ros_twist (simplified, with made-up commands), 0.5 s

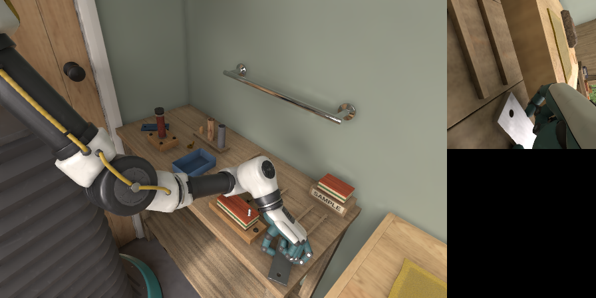R 303 -575 -1, -45 -11 -88, 19 -98 3, 24, tips 15 20 106, 16 74 107, 6 44 67, -10 40 59, -21 40 53. Base. Camera -67 -632 572, 68 44 -59, 57 -82 4

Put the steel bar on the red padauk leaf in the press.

twist: {linear: {x: 0.009, y: 0.005, z: 0.075}, angular: {x: 0.00, y: -0.01, z: 0.11}}
gripper: {position: 0.009}
thumb: {thumb_x: -0.002, thumb_y: 0.001, thumb_z: -0.001}
index: {index_x: 0.000, index_y: 0.001, index_z: 0.002}
middle: {middle_x: 0.000, middle_y: 0.001, middle_z: -0.005}
ring: {ring_x: -0.002, ring_y: 0.003, ring_z: -0.004}
little: {little_x: -0.001, little_y: 0.002, little_z: -0.005}
cmd_vel: {linear: {x: 0.000, y: 0.000}, angular: {z: 0.000}}
